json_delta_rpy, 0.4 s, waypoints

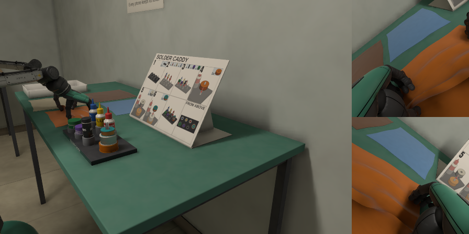R 426 -140 16, 4 9 -100, 100 -9 3, 71, tips 15 4 124, 21 90 126, 4 91 125, -12 90 122, -27 92 108. L 445 52 15, 0 -9 -100, -99 17 -2, 33, tips 15 -24 124, 21 -71 125, 4 -73 125, -13 -67 122, -28 -69 109. Base. Camera 11 -1115 334, 67 68 -30, 71 -70 0

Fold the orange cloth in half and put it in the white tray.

{"right": {"position": {"x": 0.1, "y": 0.0, "z": -2.3}, "rotation": {"roll": 0.0, "pitch": -0.1, "yaw": 0.0}, "grip": 0.56, "thumb": {"thumb_x": 0.0, "thumb_y": 4.4, "thumb_z": -0.1}, "index": {"index_x": 0.0, "index_y": -4.0, "index_z": 0.0}, "middle": {"middle_x": 0.0, "middle_y": -5.0, "middle_z": 0.0}, "ring": {"ring_x": 0.0, "ring_y": -5.0, "ring_z": 0.0}, "little": {"little_x": 0.0, "little_y": -5.0, "little_z": 2.0}}, "left": {"position": {"x": 0.1, "y": 0.0, "z": -2.3}, "rotation": {"roll": -0.3, "pitch": -0.2, "yaw": 0.0}, "grip": 0.35, "thumb": {"thumb_x": -0.3, "thumb_y": 0.6, "thumb_z": 0.0}, "index": {"index_x": -0.9, "index_y": -0.5, "index_z": -0.1}, "middle": {"middle_x": 0.0, "middle_y": 0.9, "middle_z": -0.1}, "ring": {"ring_x": 0.0, "ring_y": 0.4, "ring_z": 0.0}, "little": {"little_x": 0.1, "little_y": 0.2, "little_z": 0.0}}, "base": {"forward": 0.2, "left": 0.3, "turn_left": 0.0}}
